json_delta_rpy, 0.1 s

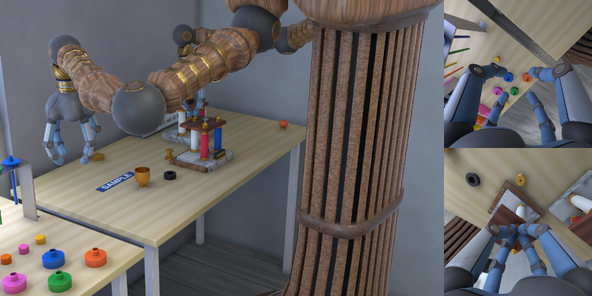R 612 -109 189, -15 -2 -99, 0 -100 2, 5, tips 0 -13 179, 13 0 179, 0 12 178, -13 -2 179. L 446 561 268, 0 0 -100, 0 -100 0, 69, tips 0 45 179, 44 0 179, 0 -44 179, -44 0 179. Base. Camera -777 1442 874, 58 -72 -37, -78 -63 2

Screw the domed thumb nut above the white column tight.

{"right": {"rotation": {"roll": 1.2, "pitch": 0.1, "yaw": 10.1}, "ring": {"ring_x": -1.8, "ring_y": 0.7, "ring_z": 1.0}}, "left": {"grip": 0.36}}
